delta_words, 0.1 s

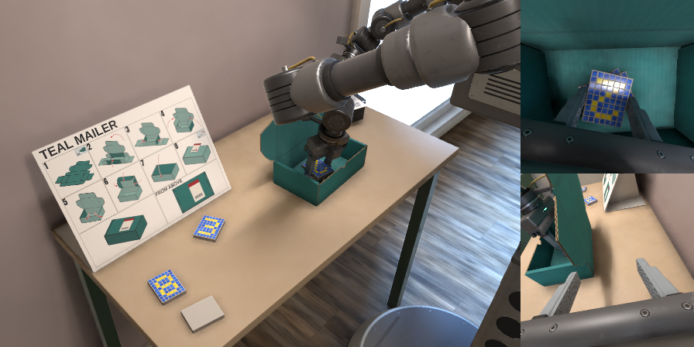R 207 736 1321, -59 50 -64, -75 -4 66, 84. L 164 833 1076, -14 97 22, 83 0 56, 58. Camera 875, 0 62 78, 100 0 0

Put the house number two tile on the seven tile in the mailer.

R left 2 near 4 close 24 L right 1 open 40
